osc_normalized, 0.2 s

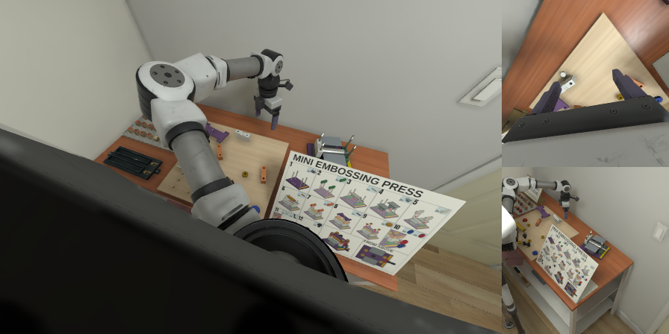R 784 181 157, 0 0 -100, -55 -83 1, 96. Base. Head 22 56. Camera 236 27 641, 52 21 -83, 37 -93 0

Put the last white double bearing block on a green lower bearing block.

[-0.015, 0.256, -0.104, 0.012, 0.000, 0.217, -0.74, 0.000, 0.000, 0.000, 0.000, 0.000]
